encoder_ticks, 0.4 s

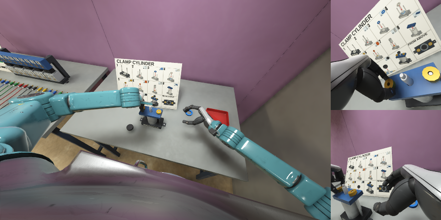R joints 28 39 -61 106 18 -12 85, 426 -7 155, 1 87 -50, 98 9 19, 46, tips 15 16 124, 21 77 125, 4 77 125. L joints 52 50 -74 123 23 -92 93, 428 232 146, 0 0 -100, -91 -41 0, 11, tips 14 -28 124, 15 -64 125, 7 -45 63. Torso joints 437. Base. Head 14 54. Camera 102 18 634, 57 14 -81, 25 -97 0
2364,2492,1352,3253,2251,1909,3019,46,15,16,124,21,77,125,4,77,125,2640,2620,1208,3450,2314,999,3106,11,14,-28,124,15,-64,125,7,-45,63,437,0,0,2048,2210,2666

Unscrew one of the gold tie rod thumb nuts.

2365,2493,1352,3255,2251,1907,3019,46,15,16,124,21,78,125,4,77,126,2686,2755,1158,3449,2420,1367,2735,15,14,-25,124,15,-66,125,7,-45,63,436,0,0,2048,2211,2666
